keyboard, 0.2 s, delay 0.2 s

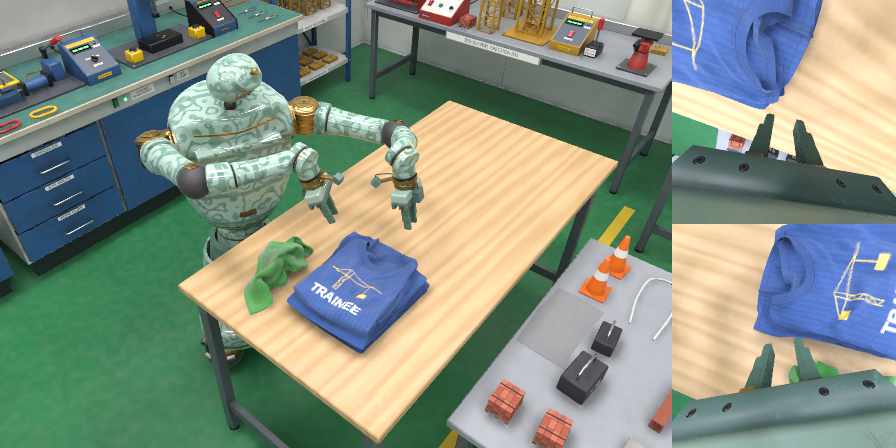R -21 1058 1288, 39 92 -4, -19 4 -98, 29. L 204 1055 1251, 17 98 -14, 49 4 87, 28. Base. Camera 2033, -1 65 76, 100 1 0

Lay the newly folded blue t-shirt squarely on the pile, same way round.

R> d21 f23 s3 k1 q3 l1 L> a3 f22 s18 e2 l1
